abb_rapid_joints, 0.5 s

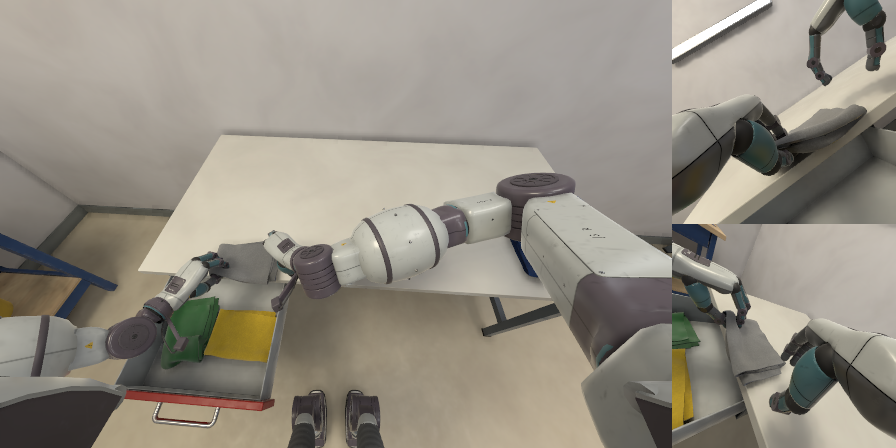R joints 82 26 -107 129 5 -70 80, 445 157 889, 19 15 -97, 74 63 24, 65, tips 21 16 153, 30 101 155, 6 101 155. L joints 55 87 -103 125 -75 -45 138, 434 359 835, 54 -18 -82, -78 25 -57, 6, tips 23 -46 153, 30 -73 154, 6 -72 155. Torso joints 525. Base. Head 0 55. Camera 153 0 1489, 57 0 -82, 0 -100 0
T_ROB_R: MoveAbsJ [81.8,25.9,-106.6,128.9,5.3,-69.5,79.9], vmax, fine, tool0;
T_ROB_R: g_MoveTo 64.9;
T_ROB_R: Set_thumb [21.3,15.5,153.2];
T_ROB_R: Set_index [29.8,100.6,154.9];
T_ROB_R: Set_middle [6.2,100.9,154.6];
T_ROB_L: MoveAbsJ [54.8,87.3,-102.5,124.9,-74.7,-44.7,137.9], vmax, fine, tool0;
T_ROB_L: g_MoveTo 5.8;
T_ROB_L: Set_thumb [23.0,-46.5,152.7];
T_ROB_L: Set_index [30.5,-73.5,154.2];
T_ROB_L: Set_middle [5.8,-71.9,155.0];
Set_torso [525.1];
Set_base [0.0,0.0,0.0];
Set_head [0.0,54.9];

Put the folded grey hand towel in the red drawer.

T_ROB_R: MoveAbsJ [70.8,18.3,-108.3,127.4,-17.3,-89.1,88.8], vmax, fine, tool0;
T_ROB_R: g_MoveTo 65.3;
T_ROB_R: Set_thumb [21.4,15.0,153.2];
T_ROB_R: Set_index [29.8,100.9,154.9];
T_ROB_R: Set_middle [6.3,100.9,154.5];
T_ROB_L: MoveAbsJ [54.8,87.3,-102.6,124.8,-74.8,-44.8,138.0], vmax, fine, tool0;
T_ROB_L: g_MoveTo 0.0;
T_ROB_L: Set_thumb [26.3,-80.3,137.6];
T_ROB_L: Set_index [29.2,-51.4,145.0];
T_ROB_L: Set_middle [6.6,-58.2,148.7];
Set_base [0.0,0.2,0.0];
